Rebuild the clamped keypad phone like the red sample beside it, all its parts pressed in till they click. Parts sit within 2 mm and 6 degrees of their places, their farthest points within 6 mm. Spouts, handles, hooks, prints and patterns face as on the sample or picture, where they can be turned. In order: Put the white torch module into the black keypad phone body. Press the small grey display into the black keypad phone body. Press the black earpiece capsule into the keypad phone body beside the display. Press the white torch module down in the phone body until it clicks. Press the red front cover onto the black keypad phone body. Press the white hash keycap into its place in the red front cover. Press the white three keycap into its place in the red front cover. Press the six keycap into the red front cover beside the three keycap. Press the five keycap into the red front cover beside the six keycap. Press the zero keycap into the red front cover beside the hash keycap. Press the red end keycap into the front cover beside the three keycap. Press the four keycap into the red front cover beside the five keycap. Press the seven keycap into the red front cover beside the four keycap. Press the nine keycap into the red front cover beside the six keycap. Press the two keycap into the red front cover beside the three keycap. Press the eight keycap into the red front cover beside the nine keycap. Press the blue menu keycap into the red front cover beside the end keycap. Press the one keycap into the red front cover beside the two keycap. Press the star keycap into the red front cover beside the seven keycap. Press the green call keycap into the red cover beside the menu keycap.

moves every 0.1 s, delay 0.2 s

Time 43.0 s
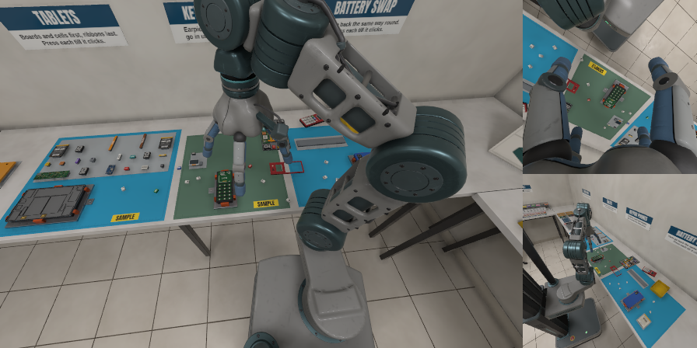C554 R488584323500600500400500509160t500407658i593500658m500593658r407500658e546549291

hold
Ri503500499r497500499
Ri511500495r489500495
Ri518500490r482500490
Ri523500486r477500486
Ri515500490r485500490
Ri514500490r486500490
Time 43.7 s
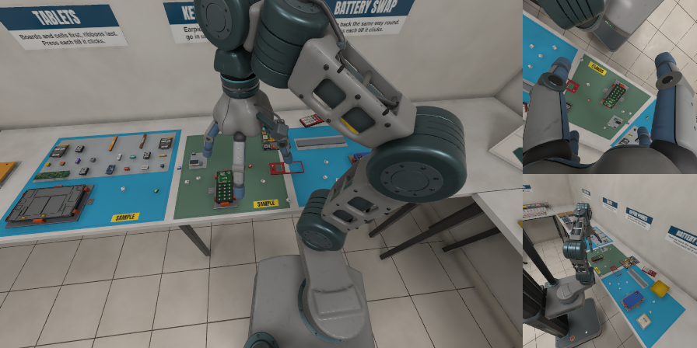C554 R488584323500600500400500509160t500407658i606500652m500593658r394500652e546549291

Ri509500492r491500492
hold
hold
R500497500i501500499r499500499
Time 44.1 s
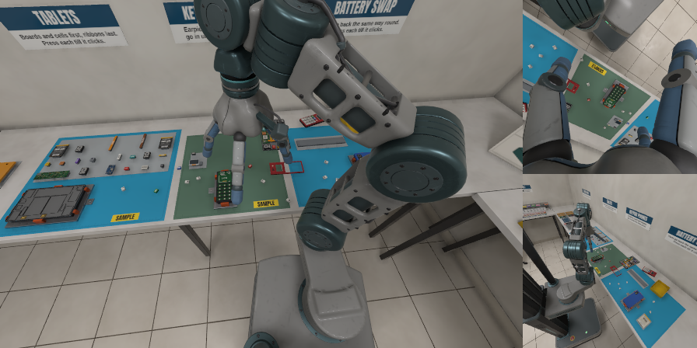C554 R488584323500600500400500509160t500407658i622500640m500593658r378500640e546549291

R500490500e500491500
R500482500e500482500
R500477500e500478500
R501476500e499479500
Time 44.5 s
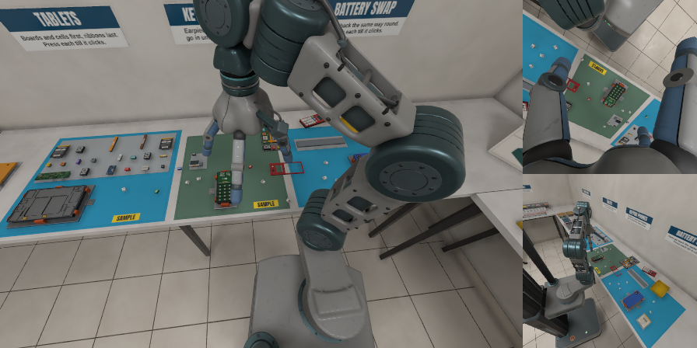C554 R488584323500600500400500509160t500407658i624500638m500593658r376500638e546550291

R500478500e499479500
R500483500e502479499
R500492500e503486499
hold
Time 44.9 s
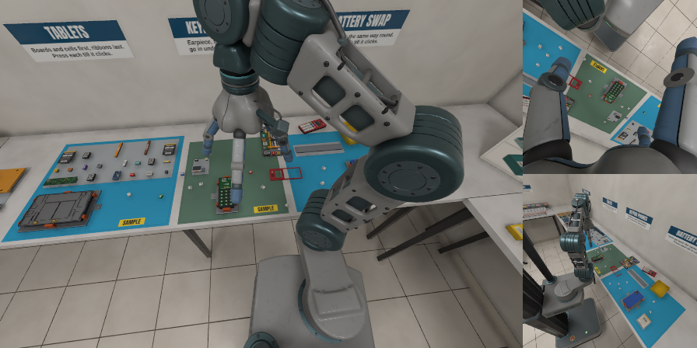C554 R488583323500600500400500509160t500407658i624500638m500593658r376500638e545550292

hold
hold
hold
hold
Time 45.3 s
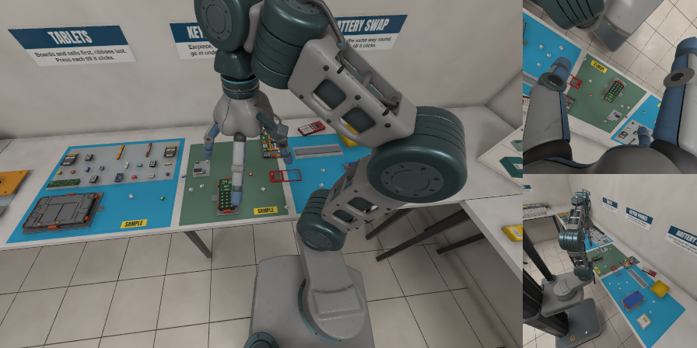C554 R488585323500600500400500509160t500407658i624500638m500593658r376500638e546549291

B504500509
B512500525
B519501544
R499501501 B524501556
B526501559
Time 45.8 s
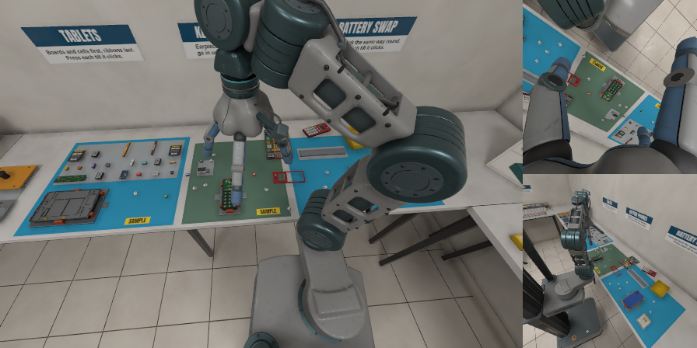C553 R488584323500600500400500509160t500407658i624500638m500593658r376500638e547549290

B526501555
B521501546
R500499500 B514501531
B506500512
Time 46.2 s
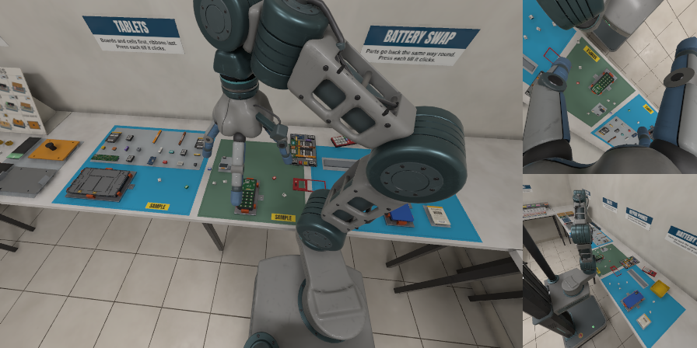C554 R488585323500600500400500509160t500407658i624500638m500593658r376500638e547549290

hold
R501500500
hold
hold
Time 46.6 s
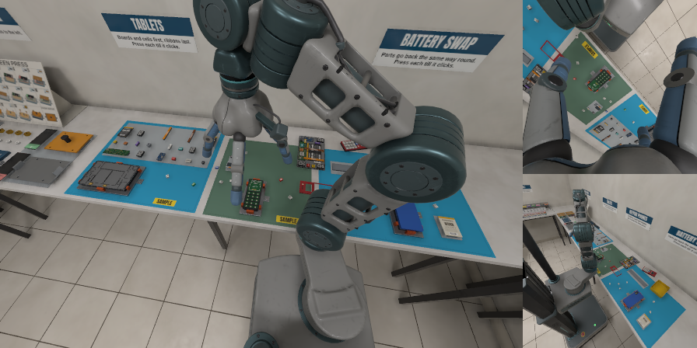C554 R488585323500600500400500509160t500407658i624500638m500593658r376500638e546549291

hold
hold
R499512504t500512500m500488500
R498526508
R498541509t500511499m500489499
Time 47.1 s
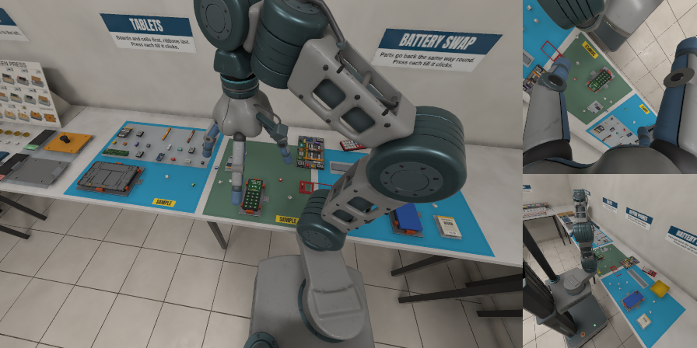C554 R488585323500600500400500509160t500407658i624500638m500593658r376500638e546549291

R498551509t500510499m500490499
R499555509t500511500m500489500
R499556509t500512500m500488500
R498556509t500513500m500488500
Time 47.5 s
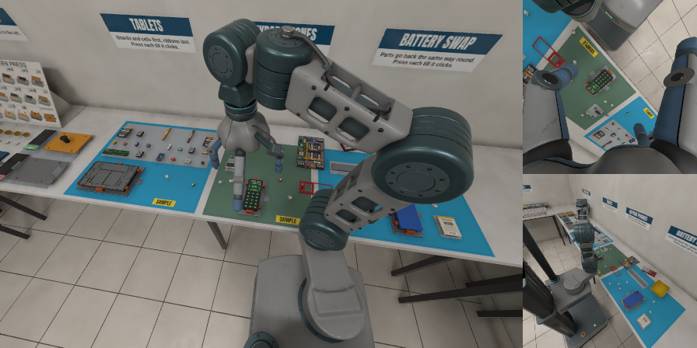C554 R487601327501600500400501509139t500422657i624500638m500579657r376500638e548549291

R497553509500499501500t500512500m500488500
R497537511500495501500t500512500m500488500
R497520515501490501500t500512500m500488500
R495514521501485500500t500512500m500488500
